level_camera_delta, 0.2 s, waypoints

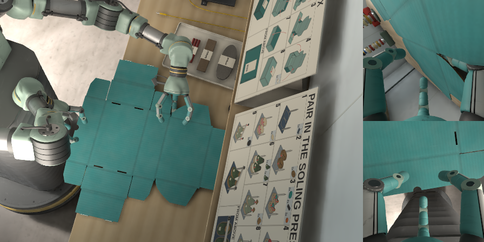R -306 1532 535, 46 87 -17, -73 26 -64, 62, tips 0 -38 147, 34 20 147, -34 20 147. L 28 1537 579, -8 56 -82, 1 82 57, 73, tips 0 45 147, 39 -22 146, -39 -22 146. Base. Camera 1593, 3 94 35, 100 -4 0

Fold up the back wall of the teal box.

R540494501548519505464t500519500i484491500m517491500 L501500500500498500501t500500500i500500500m500500500 B500500500
